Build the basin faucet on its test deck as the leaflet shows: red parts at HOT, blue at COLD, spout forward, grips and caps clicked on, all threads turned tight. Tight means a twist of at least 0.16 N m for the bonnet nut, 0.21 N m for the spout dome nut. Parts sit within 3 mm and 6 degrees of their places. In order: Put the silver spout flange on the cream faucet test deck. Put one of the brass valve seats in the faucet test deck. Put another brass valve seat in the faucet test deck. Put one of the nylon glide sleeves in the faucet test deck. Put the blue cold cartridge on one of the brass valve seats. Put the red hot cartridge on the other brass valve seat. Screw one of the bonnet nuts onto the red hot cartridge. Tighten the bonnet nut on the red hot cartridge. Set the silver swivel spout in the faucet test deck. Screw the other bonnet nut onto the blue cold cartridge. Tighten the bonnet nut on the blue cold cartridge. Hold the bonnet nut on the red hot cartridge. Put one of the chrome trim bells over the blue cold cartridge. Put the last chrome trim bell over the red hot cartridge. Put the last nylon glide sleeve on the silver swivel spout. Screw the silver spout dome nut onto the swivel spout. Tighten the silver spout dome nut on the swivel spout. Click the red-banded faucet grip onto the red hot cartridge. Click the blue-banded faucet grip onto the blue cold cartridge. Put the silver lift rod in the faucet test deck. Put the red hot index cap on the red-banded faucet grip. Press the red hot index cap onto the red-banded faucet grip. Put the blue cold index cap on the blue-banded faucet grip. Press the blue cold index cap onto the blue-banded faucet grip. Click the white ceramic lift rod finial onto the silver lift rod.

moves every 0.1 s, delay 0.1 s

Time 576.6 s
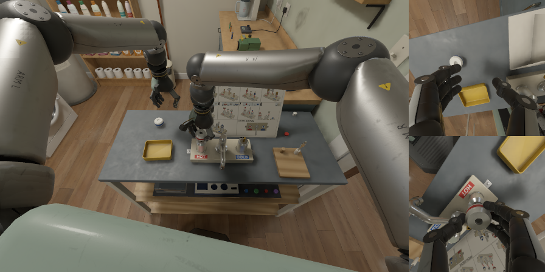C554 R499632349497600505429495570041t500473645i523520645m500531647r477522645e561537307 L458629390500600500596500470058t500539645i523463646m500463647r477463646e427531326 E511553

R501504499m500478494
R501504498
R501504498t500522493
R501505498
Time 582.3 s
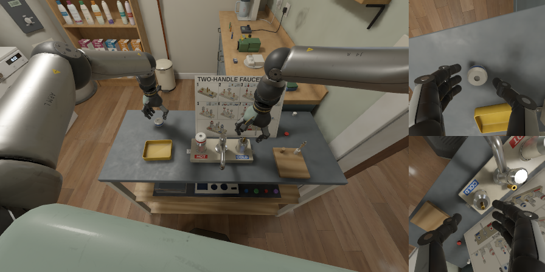C554 R552629347498600503425497566058t500462645i523537647m500537647r477536647e603532295 L440655395498600500596502471058t500539645i523463646m500463647r477463646e426547329 E511553

R551500497499498499500
R550501497
R551501497500499499500
R551501498500498499500e517499485
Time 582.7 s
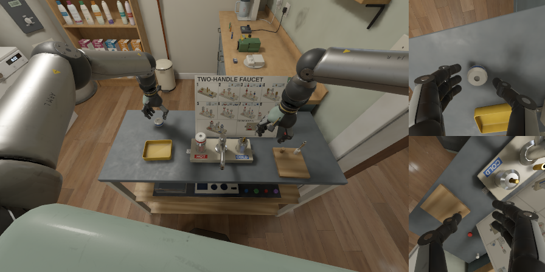C554 R574630346498600502423498564058t500462645i523537647m500537647r477536647e614531287 L440655395498600500596503471058t500539645i523463646m500463647r477463646e426547329 E511553

R550500498e514499487
R546500497499499500500e512501489
R543500497499499500500e509503492
R537500498500498499500e506501494
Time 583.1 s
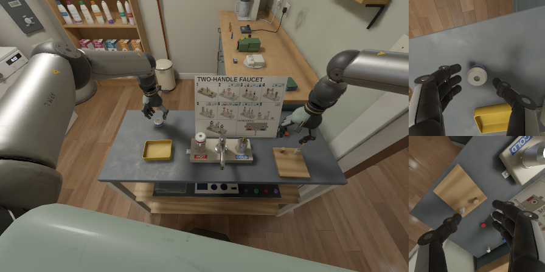C554 R596631346499600501422498563058t500462645i523537647m500537647r477536647e622531280 L440655395497600501596503471058t500539645i523463646m500463647r477463646e425547329 E511553

R529500498
R522500498500499499500
R516500498499499499500
hold
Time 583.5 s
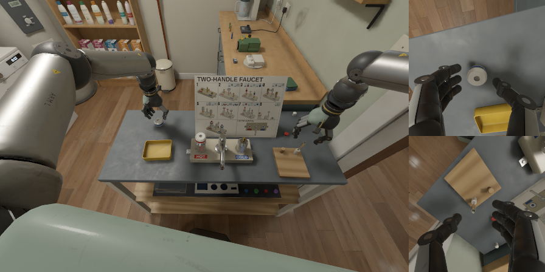C554 R609631345499600501421499561058t500462645i523537647m500537647r477536647e625531277 L440655395497600501596503471058t500539645i523463646m500463647r477463646e425547329 E511553

R501499499
R499499499
hold
hold
hold
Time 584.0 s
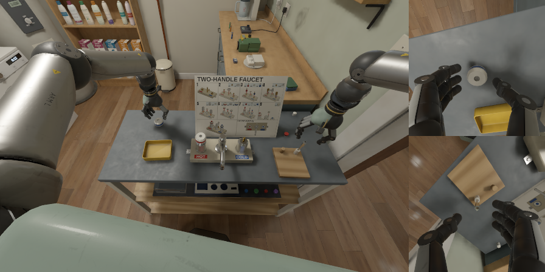C554 R611631345500600500420500560058t500462645i523537647m500537647r477536647e625531277 L440655395497600500596503471058t500539645i523463646m500463647r477463646e425547329 E511553

L500498498
R498500499
hold
R499499499
hold
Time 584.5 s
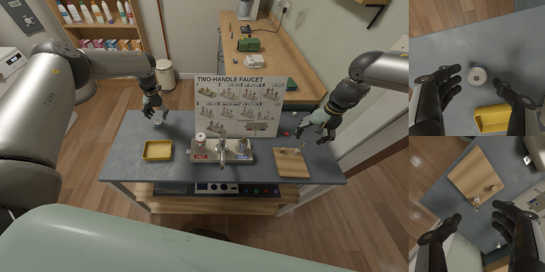C554 R611631345500600500420500560058t500462645i523537647m500537647r477536647e625532277 L440655395497600500596503471058t500539645i523463646m500463647r477463646e425547329 E511553

hold
L500503495
L500507492
L500510492
L500511494501501499500
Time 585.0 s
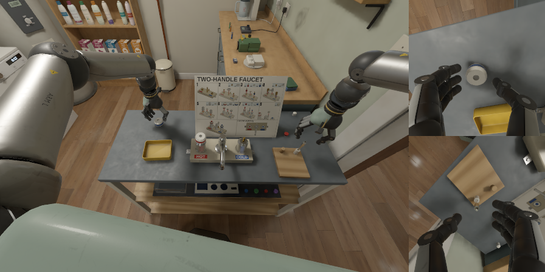C554 R611631345500600500420500560058t500462645i523537647m500537647r477536647e625532277 L440657394497600501596503471058t500539645i523463646m500463647r477463646e424547328 E511553

L499512497
L499512498
L500510498
L500507499
